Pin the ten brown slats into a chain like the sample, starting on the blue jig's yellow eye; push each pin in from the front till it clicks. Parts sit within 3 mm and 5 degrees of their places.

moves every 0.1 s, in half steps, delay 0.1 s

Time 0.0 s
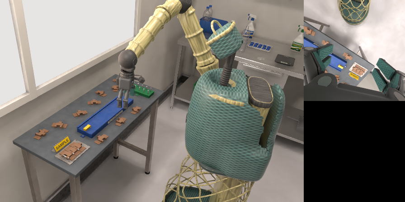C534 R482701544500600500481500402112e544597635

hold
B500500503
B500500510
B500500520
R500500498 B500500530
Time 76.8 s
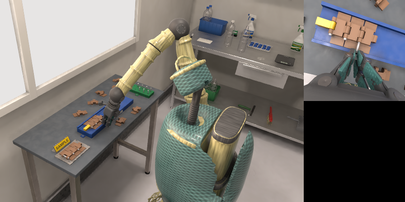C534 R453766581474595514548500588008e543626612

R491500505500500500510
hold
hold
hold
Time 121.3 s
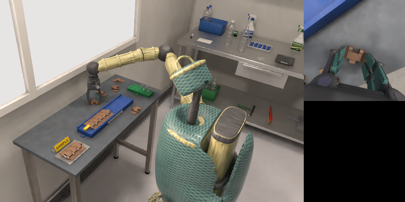C534 R423771647500600500403500474056e535692682

hold
R500502498
hold
R500498500
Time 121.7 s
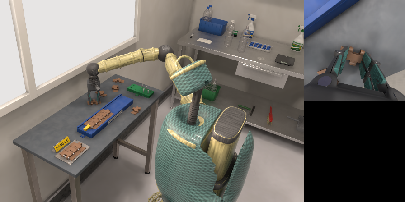C534 R423773647500600500403500474041e535693683

R500484500
R500466498
R505446495500502500500
R511434492500508500500
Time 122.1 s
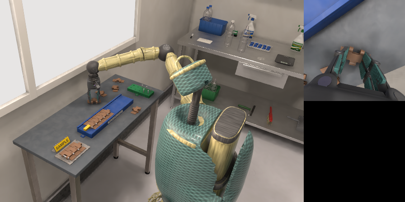C534 R423768646500600500403500474041e536691682

R529442480500518500500
R549462467500530500500
R570480451500544500500
R583490441500552498500
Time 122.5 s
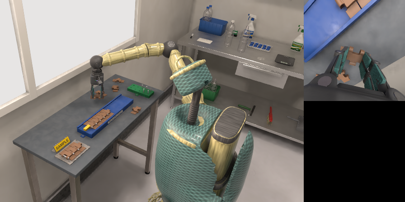C534 R431757641499600500400499492041e542685682

R588498436498556498500
R586504438498554498500
R574514448498546498500
R556522462498536498500
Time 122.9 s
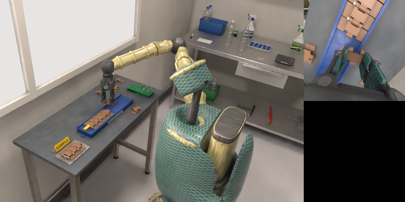C534 R450757628499600501405499533041e554677682

R536524473498524500500
R521518483500514500500
R509510493
hold
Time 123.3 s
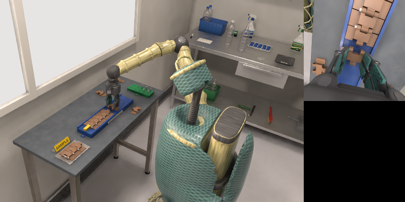C534 R457761623500600500412499547041e558675681

R500500500498500500500
hold
hold
R500504500
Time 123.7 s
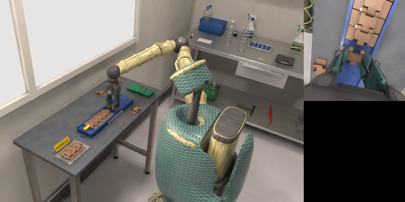C534 R457762623500600500412500548041e558675682

R500510502
R497510504
R493508503
R494508499
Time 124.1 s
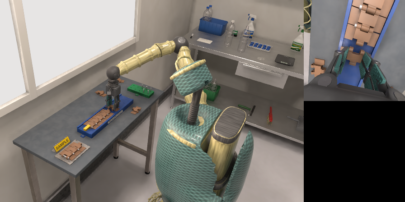C534 R457764623500600500412500548041e558676682

R496508497
R497506493
R495502491
R494502489
